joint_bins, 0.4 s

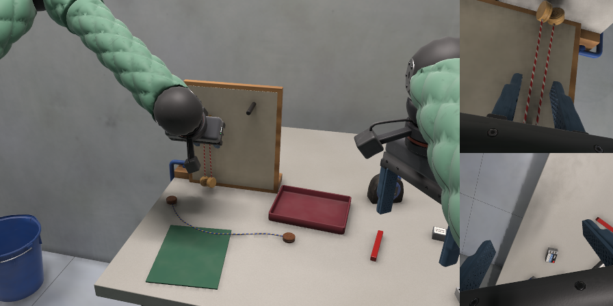R joints 104 39 -89 96 101 -98 58, 807 -155 203, 0 0 -100, 0 100 0, 110. L joints 130 49 -132 130 63 -97 128, 683 345 132, 45 62 -65, -81 59 0, 36. Torso joints 487. Camera 404 -519 565, 32 83 -45, 93 -37 -1

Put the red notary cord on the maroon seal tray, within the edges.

128 128 128 128 128 128 128 255 128 128 128 128 128 128 128 3 128
